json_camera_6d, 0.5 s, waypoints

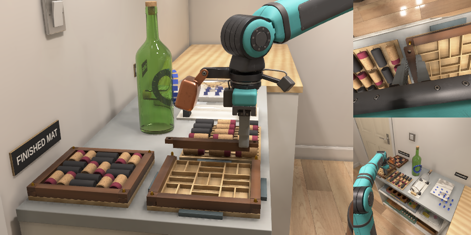R 147 48 895, 3 95 32, -19 32 -93, 17. Camera 405, -3 -95 -32
{"arm": {"position": [0.147, 0.048, 0.895], "rotation": [0.981, 0.037, -0.192, -0.194, 0.320, -0.927], "gripper": 0.017}}

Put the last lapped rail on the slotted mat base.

{"arm": {"position": [0.152, 0.051, 0.893], "rotation": [0.981, 0.036, -0.192, -0.193, 0.319, -0.928], "gripper": 0.000}}
